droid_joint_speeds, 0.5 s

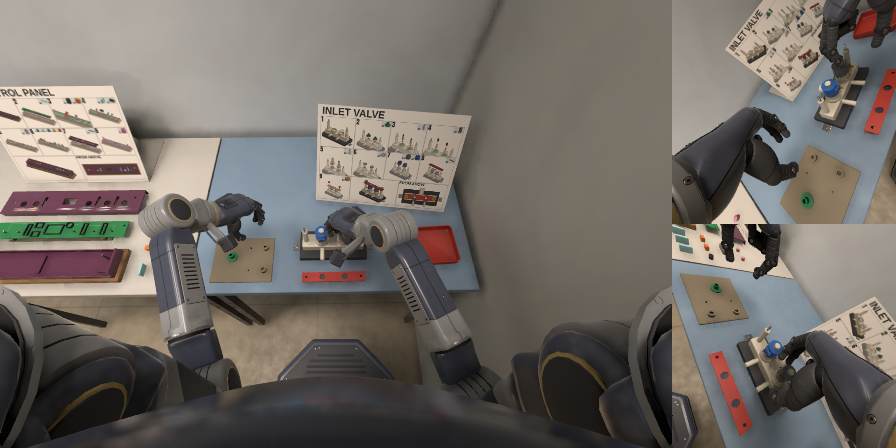R joints -2 -1 -21 99 11 -62 -15, 405 -13 151, -3 4 -100, 80 60 0, 47, tips 15 16 124, 24 77 125, 6 78 125, -10 40 66, -21 39 60. L joints -21 1 39 101 28 -80 -52, 429 216 173, -1 -1 -100, -83 56 0, 40, tips 15 -19 124, 23 -75 126, 6 -74 125, -10 -40 66, -21 -39 60. Torso joints 776. Base. Head 0 62. Camera 98 0 818, 47 0 -88, 0 -100 0

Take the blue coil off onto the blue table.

[-0.13, 0.50, -0.12, -0.55, 0.27, 0.07, -0.23, 0.51, 0.000, 0.000, 0.000, 0.000, 0.000, 0.000, 0.000, 0.000, 0.000, 0.000, 0.000, 0.000, 0.000, 0.000, 0.000, 0.01, 0.02, 0.00, -0.01, 0.00, -0.02, -0.02, 0.58, 0.000, 0.000, 0.000, 0.000, 0.000, 0.000, 0.000, 0.000, 0.000, 0.000, 0.000, 0.000, 0.000, 0.000, 0.000, 0.000, 0.000, 0.000, 0.000, 0.00, 0.00]
